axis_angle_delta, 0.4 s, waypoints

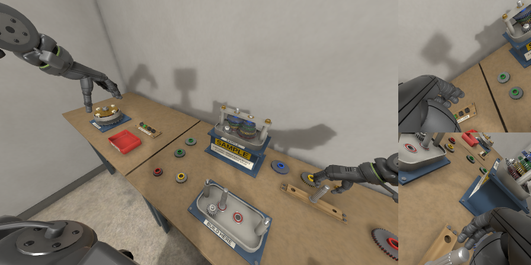R 549 -293 111, -1 0 -100, 25 97 0, 34, tips 13 16 105, 20 63 105, 5 62 105, -8 34 55, -18 33 49. L 364 437 395, 0 0 -100, -100 0 0, 81, tips 13 10 103, 18 -89 104, 3 -90 105, -11 -90 102, -24 -88 86. Base. Camera 132 34 569, 73 31 -62, 39 -92 0

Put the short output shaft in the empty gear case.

right position: 0.0 0.0 0.0; rotation: -0.82 -0.55 0.18 0.1; gripper: 2.2; thumb: 0.0 0.6 0.0; index: 0.0 -0.6 0.0; middle: 0.0 -0.6 0.0; ring: 0.0 0.0 0.0; little: 0.0 0.0 -0.1
left position: 0.0 0.0 0.0
base: 0.0 0.0 0.0
